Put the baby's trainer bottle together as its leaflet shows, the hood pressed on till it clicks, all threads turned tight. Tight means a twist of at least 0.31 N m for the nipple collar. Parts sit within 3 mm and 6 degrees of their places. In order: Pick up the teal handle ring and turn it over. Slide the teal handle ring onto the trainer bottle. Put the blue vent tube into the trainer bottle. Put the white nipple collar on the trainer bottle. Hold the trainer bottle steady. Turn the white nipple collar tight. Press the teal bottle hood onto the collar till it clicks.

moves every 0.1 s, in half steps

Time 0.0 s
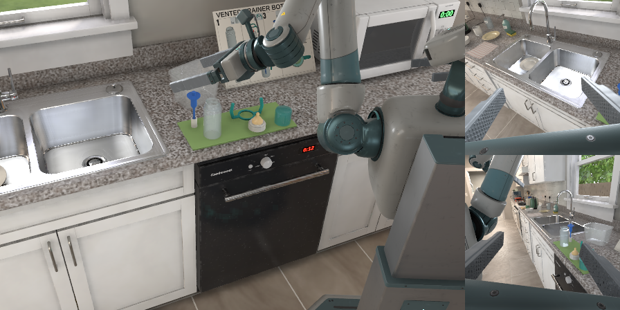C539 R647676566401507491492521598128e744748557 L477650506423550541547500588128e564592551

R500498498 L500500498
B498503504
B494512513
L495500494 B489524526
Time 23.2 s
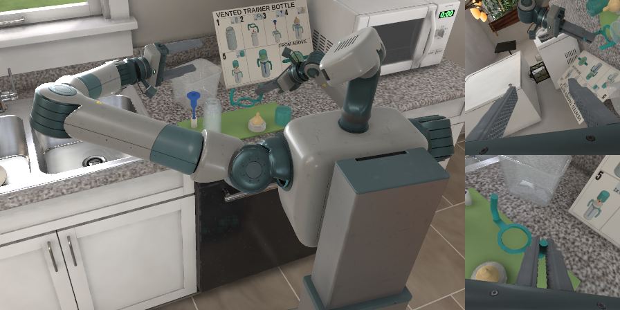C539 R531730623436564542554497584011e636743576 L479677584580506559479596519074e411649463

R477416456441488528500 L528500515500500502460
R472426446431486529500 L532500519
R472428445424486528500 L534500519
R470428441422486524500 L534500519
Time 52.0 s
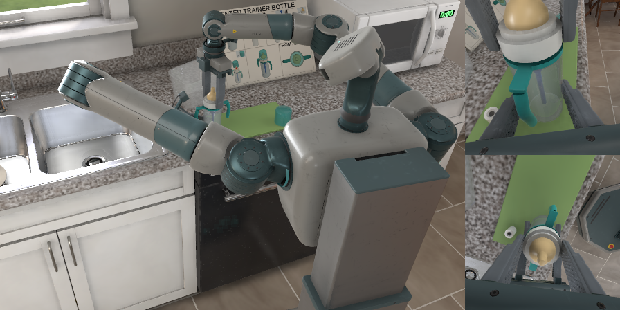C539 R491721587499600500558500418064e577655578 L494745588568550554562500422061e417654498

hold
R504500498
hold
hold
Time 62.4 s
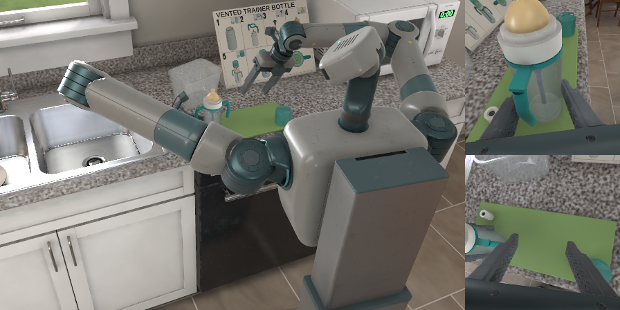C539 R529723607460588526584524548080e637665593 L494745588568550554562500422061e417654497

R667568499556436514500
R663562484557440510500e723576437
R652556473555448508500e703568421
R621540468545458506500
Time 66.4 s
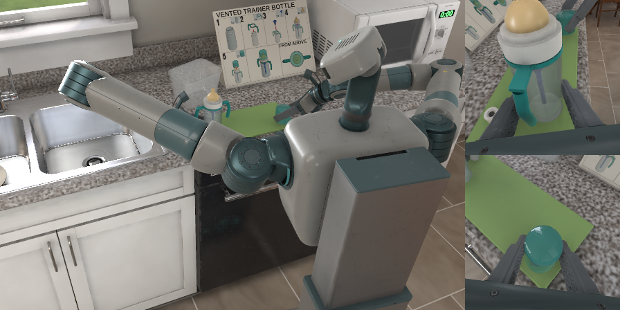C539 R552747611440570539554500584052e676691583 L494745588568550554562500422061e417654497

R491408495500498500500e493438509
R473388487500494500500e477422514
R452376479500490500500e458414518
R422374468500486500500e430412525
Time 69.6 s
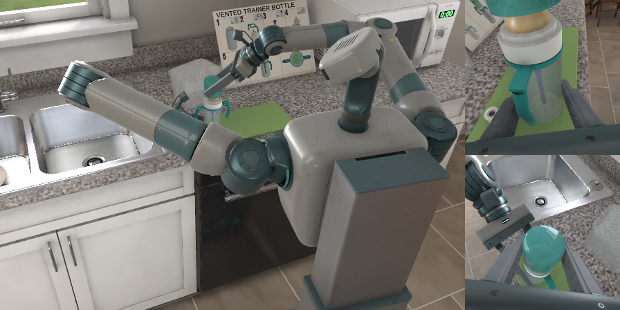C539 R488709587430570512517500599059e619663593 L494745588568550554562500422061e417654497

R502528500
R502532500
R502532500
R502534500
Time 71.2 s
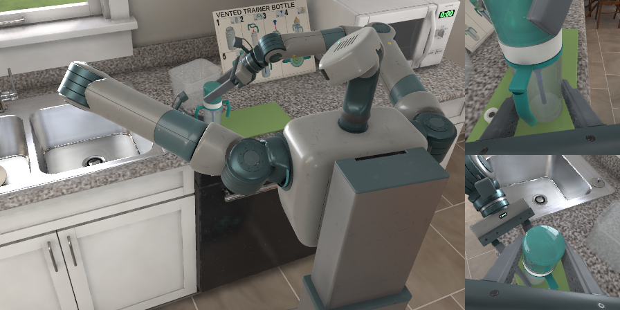C539 R487714587429569512517500599059e619667593 L494745589568549554562500422061e417654497

hold
hold
hold
R504500498
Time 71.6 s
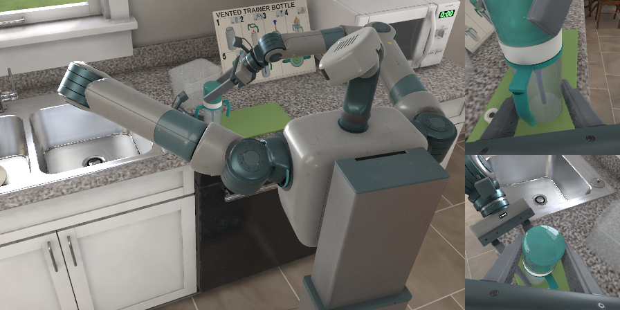C539 R487714587429569512517500599059e619666593 L494745589568549554562500422061e417654497

R504504498500500498527 L500504498500500504521
R504506498
L502498498500500502500
hold
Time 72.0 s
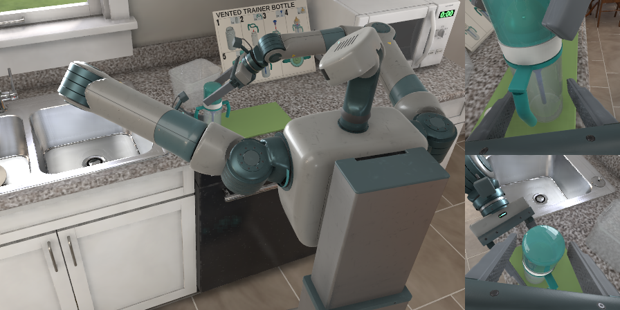C539 R488714587430570512517500599086e619667593 L494745588568550554562500422082e417654497

R504500498
R510492497 L495494492
R520482496 L484486483
R537464492 L465470467
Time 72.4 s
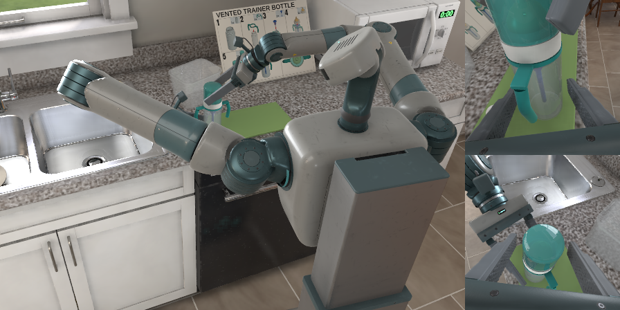C539 R489713587430570512517500599086e620666593 L492744587568550554562500422082e417653496

R555446488 L447456453
R573426485e564452494 L427442437e503430431
R583410484 L414432426e506422417
R587404483 L408426421e513416412
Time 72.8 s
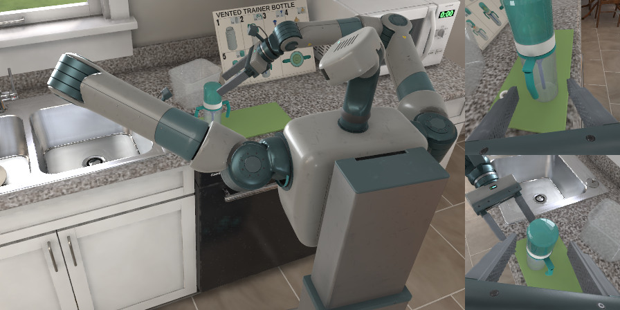C539 R500702585430570512517500599086e629659593 L480735578568549555563501422082e417643485

R585406481 L408428421e527406429
R571422485 L423440435
R551442489 L443454452
R532466495 L467474471
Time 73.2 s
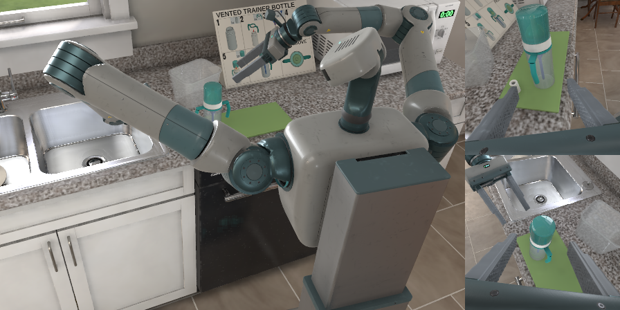C539 R510690583430570512517500599086e640652590 L469726568568550555563500422082e420631474

hold
hold
hold
L502496498
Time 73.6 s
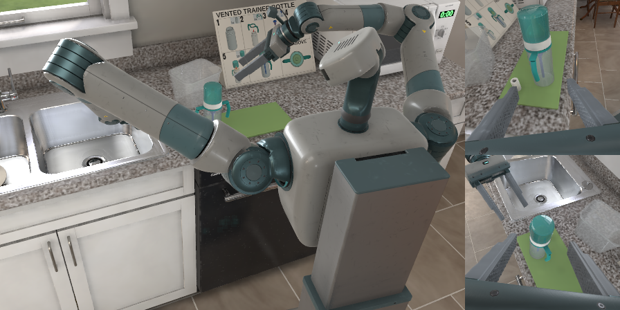C539 R511689583430570512517500599086e642651589 L467726567568550554562500422082e421629473

hold
hold
hold
R502498498 L504498500
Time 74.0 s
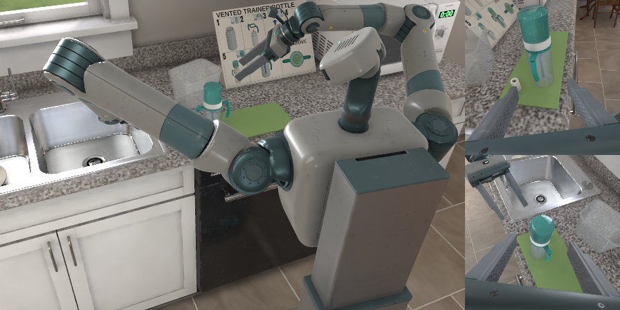C539 R511688583430570512517500599086e642651589 L467725567568550554562500422082e421629473

hold
hold
hold
hold
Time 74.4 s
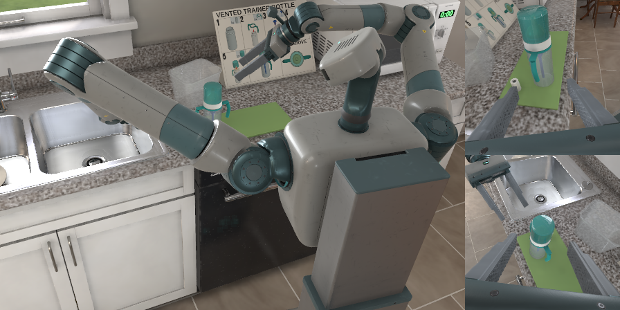C539 R511688583430570512517500599086e642651589 L467726567568550554562500422082e421629473

hold
hold
hold
hold
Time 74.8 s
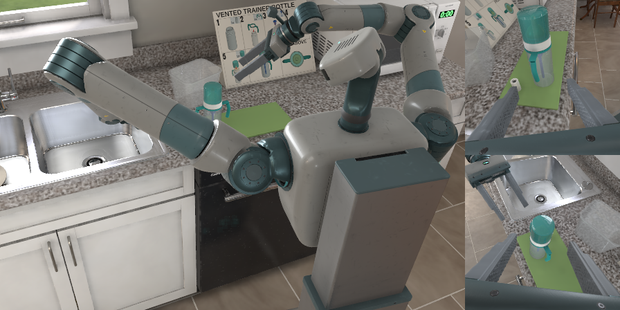C539 R511688583430570512517500599086e642651589 L467726567568550554562500422082e421629473

hold
hold
hold
hold
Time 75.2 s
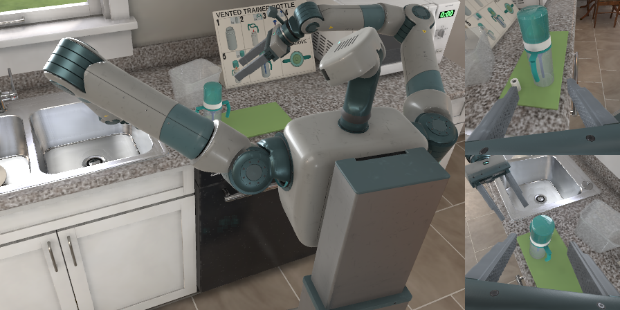C539 R511688583430570512517500599086e642651589 L467726567568550554562500422082e421629473

hold
hold
hold
hold
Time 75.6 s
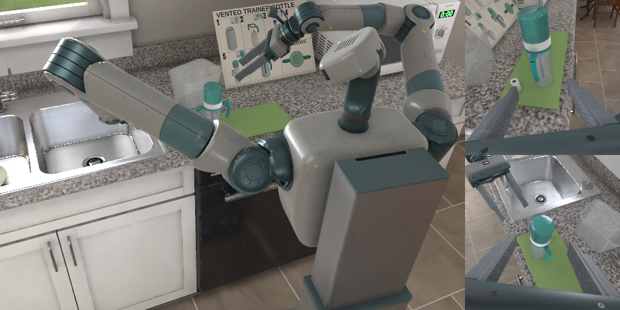C539 R511688583430570512517500599086e642651589 L467726567568550554562500422082e421629473

done
